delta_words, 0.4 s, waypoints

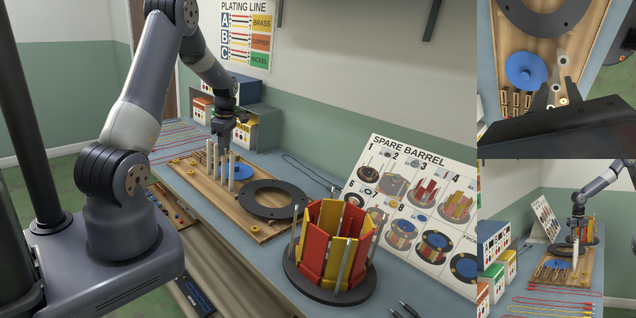R -35 447 967, 0 100 0, -38 0 -92, 34. Base. Camera 605, 2 45 89, 100 -4 0

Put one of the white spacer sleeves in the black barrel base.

R down 6 tipaway 0 B500500500
